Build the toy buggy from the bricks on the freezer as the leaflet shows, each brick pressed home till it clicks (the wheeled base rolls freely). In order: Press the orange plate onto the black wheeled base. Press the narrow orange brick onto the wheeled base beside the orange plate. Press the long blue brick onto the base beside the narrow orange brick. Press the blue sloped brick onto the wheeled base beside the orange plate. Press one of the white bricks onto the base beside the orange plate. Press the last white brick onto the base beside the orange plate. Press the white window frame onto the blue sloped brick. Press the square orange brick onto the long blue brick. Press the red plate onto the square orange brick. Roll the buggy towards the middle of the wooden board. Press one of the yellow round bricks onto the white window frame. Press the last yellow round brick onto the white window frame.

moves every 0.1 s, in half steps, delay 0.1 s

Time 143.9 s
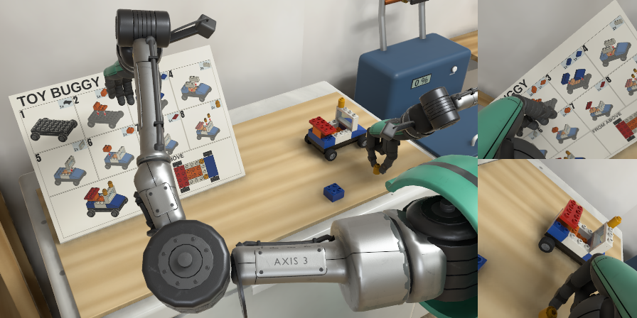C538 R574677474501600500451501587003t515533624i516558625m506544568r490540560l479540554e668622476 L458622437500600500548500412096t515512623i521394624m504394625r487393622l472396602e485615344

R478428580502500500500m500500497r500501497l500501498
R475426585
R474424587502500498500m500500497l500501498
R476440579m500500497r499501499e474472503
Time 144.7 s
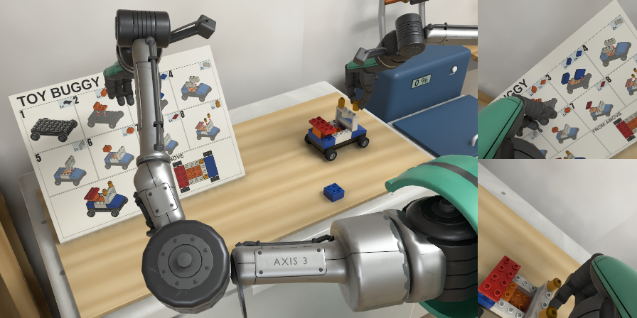C538 R566658503502600500451501587003t515533624i516558625m506544563r490542557l478541551e662614477 L458622438500600500548499412096t515512623i521394624m504394625r487393622l472396602e485615344

hold
hold
hold
hold
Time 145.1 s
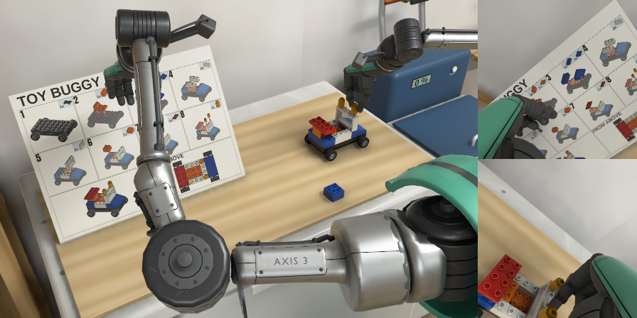C538 R566660503502600500451501587004t515533624i516558625m506545563r490542556l478542551e662615477 L458622437500600500548500412096t515512623i521394624m504394625r487393622l472396602e486615344

R502500502500500502500
R503502503498500502500
R503502503498500502500
R502502502498500502500
R500504500
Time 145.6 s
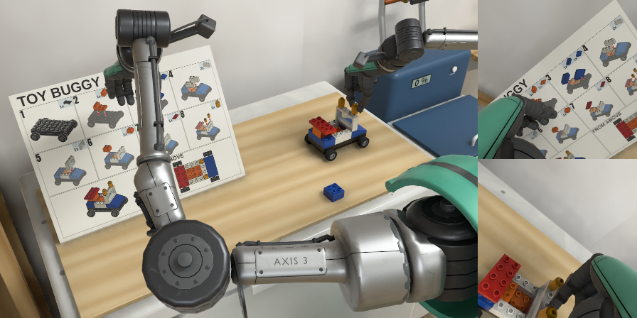C538 R566660503501600500451501587004t515533624i516558625m506545563r490542556l478542551e663615477 L458622437500600500548499412096t515512623i521394624m504394625r487393622l472396602e485615344

R500506500
R500506502
R502504502
R502504502
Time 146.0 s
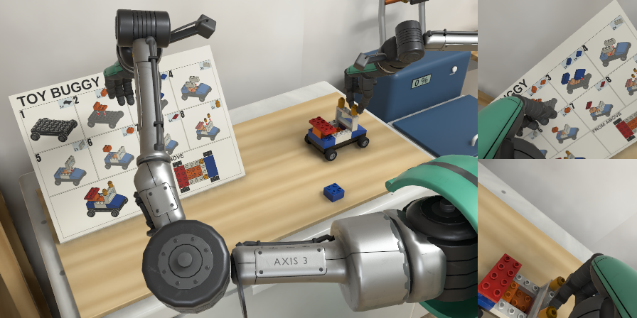C538 R566662503500600499451501587004t515533624i516558625m506545563r490542556l478542551e664616477 L458622437500600500548499412096t515512623i521394624m504394625r487393622l472396602e485615344

R500504500
hold
hold
hold
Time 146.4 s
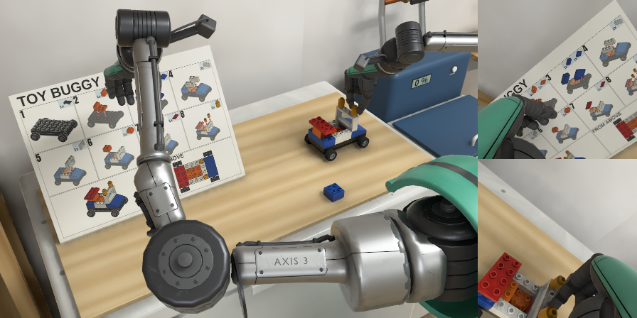C538 R566662503500600499451501587004t515533624i516558625m506545563r490542556l478542551e664616477 L458622437500600500548500412096t515512623i521394624m504394625r487393622l472396602e485615344

R500504500
R500508500t503514496r500501500
R500510500
R500510500
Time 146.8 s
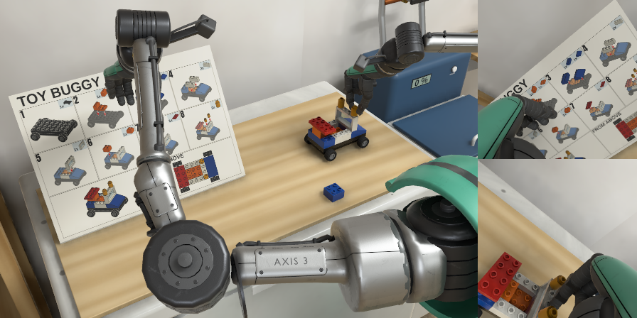C538 R566663503500600499451501587004t515533624i516558625m506545563r490543556l478542551e664616477 L458622437500600500548500412096t515512623i521394624m504394625r487393622l472396602e485615344

R500508500
R500508500500500500500
hold
hold
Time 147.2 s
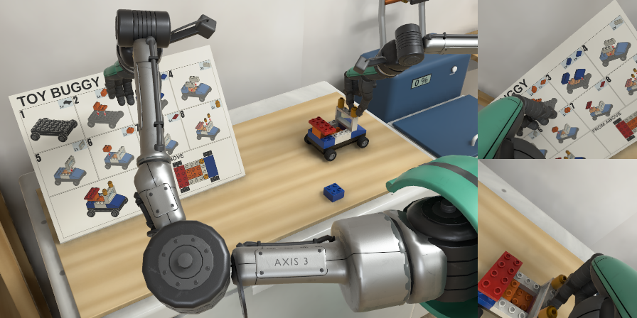C538 R566663503500600500451500587003t516533624i516558625m506545563r490543556l478542551e664617476 L458622437500600500548500412096t515512623i521394624m504394625r487393622l472396602e485615344

hold
R502504502t502510497i501491497
R502500502t500503499i500497499
Rt500499500i500501500
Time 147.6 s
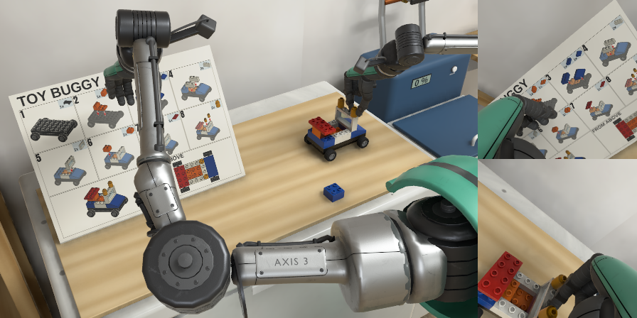C538 R566663503500600500451500587004t516533624i516558625m506545563r490543556l478542551e664616476 L458622437500600500548500412096t515512623i521394624m504394625r487393622l472396602e485615344

R500500500t500499500i500501500
Rt500498500i500502500
R500496500i500502500
R500484500t500494500i499507500m500499502r500499501l500499501
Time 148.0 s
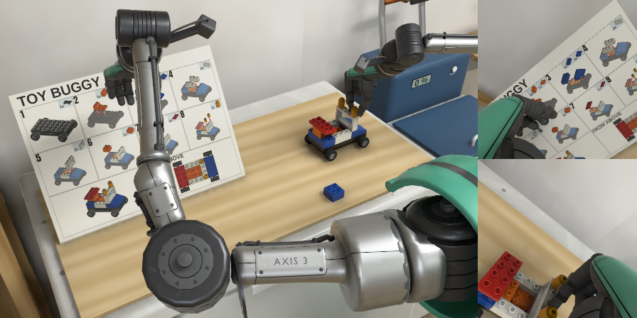C538 R566663503500600499451501587007t515531624i516560626m506545563r490543556l478542551e664616477 L458622437500600500548499412096t515512623i521394624m504394625r487393622l472396602e485615344

R500466498i499508500m500500502r500499502
R503444493t500496500m500499504r500498506l501498505
R507428486502500500500m500499507r500499504l501499503
R517424472r500498504l501498506e510464498
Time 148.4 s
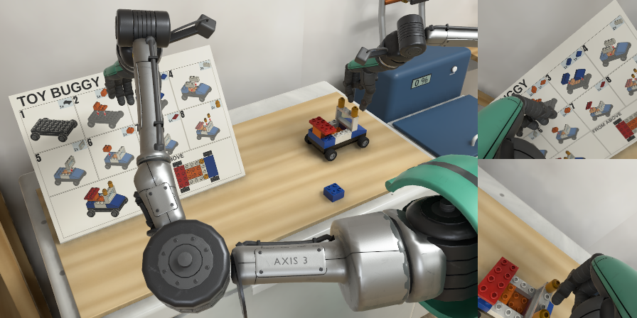C538 R566656503500600499451500587015t515526624i515567626m506545565r490542558l478541552e664614477 L458622438500600500548499412096t515512623i521394624m504394625r487393622l472396602e485615344

R525426456m500501504r500498503e520464496
R532436446m500500502r500498503l500499504e519470494
R532448446500498498500m500500502r500500502e521474493
R525464456m500499503r500500502e513482495
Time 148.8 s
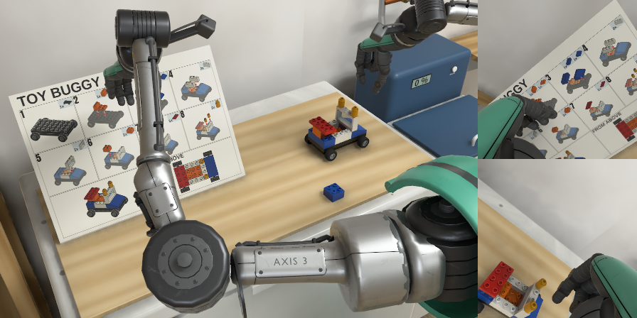C538 R571640493500600500451499587016t515525624i515569626m506544572r490539564l478539558e669606475 L458622438500600500548500412096t515512623i521394624m504394625r487393622l472396602e485615344

R518476470m500500502r500501501
R507488486r500501501
Rr500501501
R500500500
